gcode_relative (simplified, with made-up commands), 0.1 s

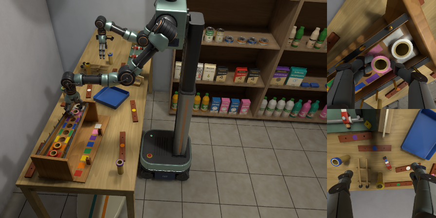R 528 -209 250, 0 0 -100, 0 100 0, 126, tips 0 -75 146, 12 74 147, -12 74 147. L 589 383 178, 0 1 -100, -70 -71 -1, 34, tips 0 26 145, 12 -25 147, -12 -26 147. Base. Camera 78 1501 1260, -1 -74 -67, -100 -3 5

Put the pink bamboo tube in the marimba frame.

T2 G91 G1 X0.0 Y-0.1 Z-0.4 A0.0 B0.0 C0.0 S35.4
T2 M100 (thumb) 0.0 2.7 0.6
T2 M100 (index) 0.0 -2.1 0.5
T2 M100 (middle) 0.0 -2.2 0.5
